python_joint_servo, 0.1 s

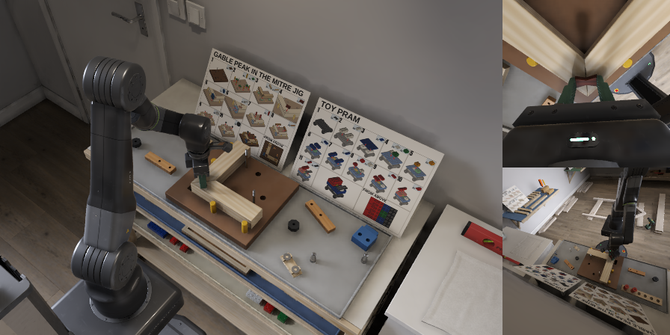R joints -18 36 101 0 43 63, 481 64 104, 0 0 -100, -71 -70 0, 39. Torso joints 470. Base. Camera -173 -611 1226, 53 39 -75, 59 -80 0
arm.servo_j([-0.306, 0.632, 1.769, -0.003, 0.743, 1.097])
arm.gripper.move(0.039)
torso.move(0.470)
base.move(0.000, 0.000, 0.000)

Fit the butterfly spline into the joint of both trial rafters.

arm.servo_j([-0.310, 0.634, 1.773, -0.006, 0.735, 1.103])
arm.gripper.move(0.050)
